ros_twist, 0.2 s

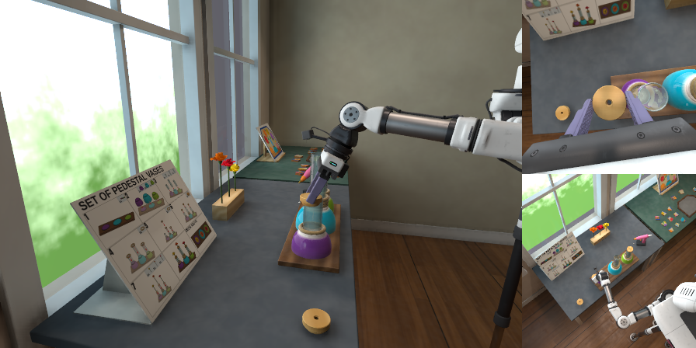R 720 353 997, 41 14 -90, 29 -96 -1, 56. Base. Camera 506 1096 1255, 42 -87 -26, -90 -44 0

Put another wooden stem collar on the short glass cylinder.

twist: {linear: {x: -0.089, y: -0.115, z: 0.038}, angular: {x: -0.01, y: 0.02, z: -0.42}}
gripper: {position: 0.046}
cmd_vel: {linear: {x: 0.000, y: 0.000}, angular: {z: 0.00}}
